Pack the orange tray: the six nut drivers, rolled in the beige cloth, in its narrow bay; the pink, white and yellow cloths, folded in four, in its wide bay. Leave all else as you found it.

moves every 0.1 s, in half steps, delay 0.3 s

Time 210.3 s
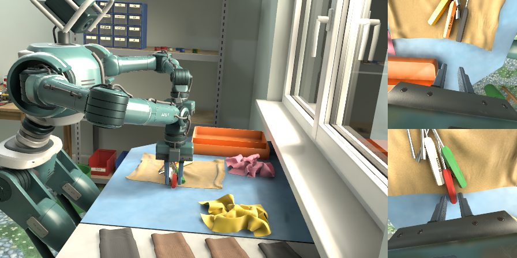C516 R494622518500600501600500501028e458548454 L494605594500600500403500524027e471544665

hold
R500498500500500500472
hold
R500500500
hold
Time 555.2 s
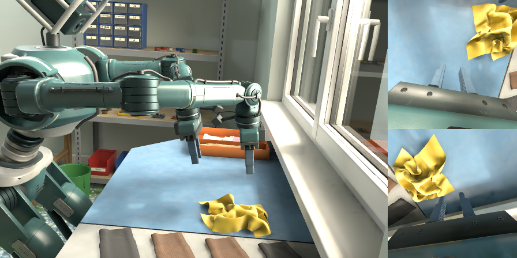C516 R548598493513599504505495600033e477539451 L512599509522597502486506401033e488540581

R508522491496476501500 L512522456495472496500
R506514495498486501500 L507514472496482498500
L503504490
R501500502500500500500
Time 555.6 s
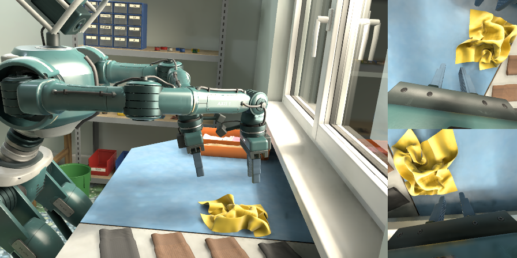C516 R551604490511599502484499599033e479543454 L515604497523597504509502400033e486544568

hold
hold
hold
L501498502
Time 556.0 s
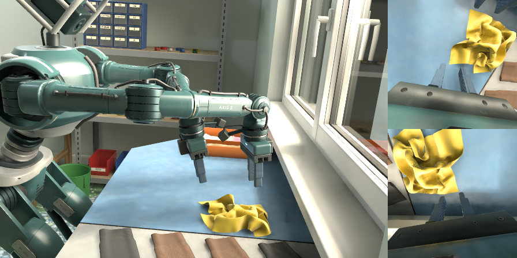C516 R552605490510599502478500598033e479544455 L516605494524597504517500401033e485545564

hold
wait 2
R505514496 L509512496500496500500
R510528493498498501500 L518524491502494499497
R512534493 L522528489502494499500
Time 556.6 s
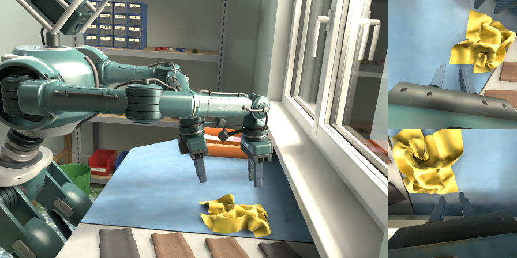C516 R552605490510599502478500598033e479544455 L516605494524597504517500401033e485545564

R511530494 L520526490499494498500
R508528494501500502500 L516524491499494498500
R505528496 L514522495500496497500
R503524498 L510522497
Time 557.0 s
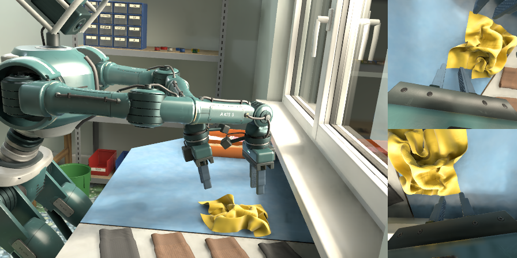C516 R554611488509600502477500597033e480547458 L520610492524597506521500402030e484548560

R502520499 L507520500
R500518500 L504518499
R501516502 L503516498
L502510499
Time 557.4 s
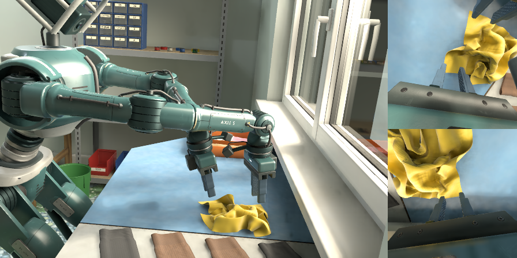C516 R555617488508600503477499597033e480551460 L522615491525597506523500403030e482551557

R500502500
hold
hold
R500506500 L503506500
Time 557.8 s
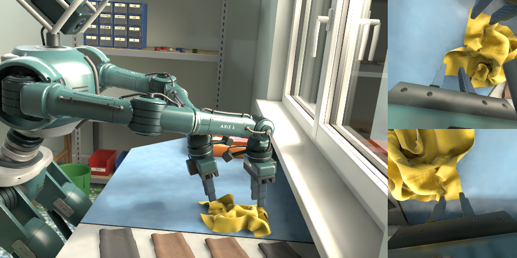C516 R555619488508600503477499597033e480553461 L523618491525597506523500403030e482553556

R500512500 L504514499
R500516500 L503516500
R500514500 L503514500
R500510500 L501514502
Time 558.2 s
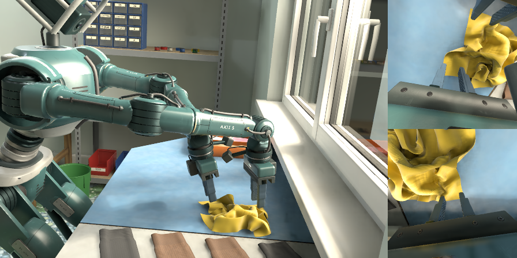C516 R555620488509600502477500597033e480553461 L523619491525597506523500403030e482554556

R500508500 L500512500e499500496
R500508500 L500510500
R500506500 L500508500
L500506500
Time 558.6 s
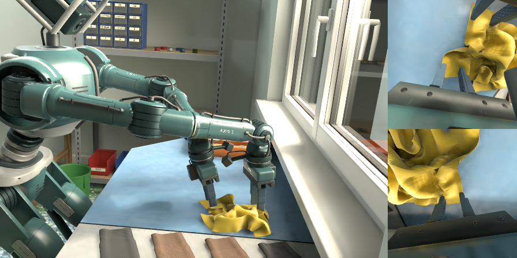C516 R555623488509600503477499597033e480555462 L523622491525597506523500403030e481556555

hold
hold
R500502500
Re502494503
hold
